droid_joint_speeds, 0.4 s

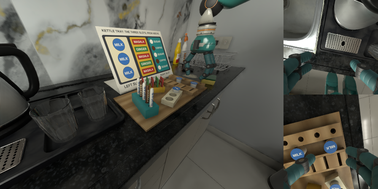R joints 64 104 -70 104 -78 72 25, 356 -499 82, -5 1 -100, -99 16 5, 55, tips 0 -37 145, 12 35 146, -12 35 146. L joints 133 72 -114 114 -63 72 -23, 410 207 219, 1 -1 -100, 19 -98 1, 70, tips 0 44 146, 12 -42 147, -12 -42 147. Torso joints 476. Base. Head -38 30. Camera 179 -56 214, 68 -53 -50, -62 -79 0

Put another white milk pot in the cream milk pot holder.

[-0.05, -0.02, -0.03, -0.05, -0.01, -0.07, -0.02, 0.57, 0.000, 0.000, 0.000, 0.000, 0.000, 0.000, 0.000, 0.000, 0.000, 0.00, 0.00, 0.00, 0.00, 0.00, 0.00, 0.00, 0.44, 0.000, 0.000, 0.000, 0.000, 0.000, 0.000, 0.000, 0.000, 0.000, 0.000, 0.000, 0.000, 0.000, 0.00, 0.00]
